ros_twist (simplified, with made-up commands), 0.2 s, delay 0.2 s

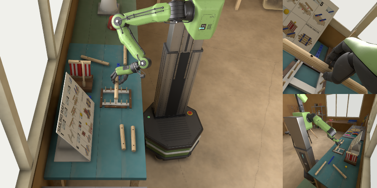R 162 -505 131, -5 -30 -95, -15 -94 31, 19, tips 15 30 124, 24 64 125, 7 64 125, -10 42 56. Base. Camera 1523 -732 1482, -67 19 -72, 19 98 8

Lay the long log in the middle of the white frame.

twist: {linear: {x: -0.001, y: 0.003, z: -0.064}, angular: {x: 0.00, y: 0.00, z: 0.00}}
gripper: {position: 0.004}
thumb: {thumb_x: 0.000, thumb_y: 0.000, thumb_z: 0.000}
index: {index_x: 0.000, index_y: 0.000, index_z: 0.000}
middle: {middle_x: 0.000, middle_y: 0.000, middle_z: 0.000}
ring: {ring_x: 0.000, ring_y: 0.000, ring_z: 0.000}
cmd_vel: {linear: {x: 0.000, y: 0.000}, angular: {z: 0.00}}
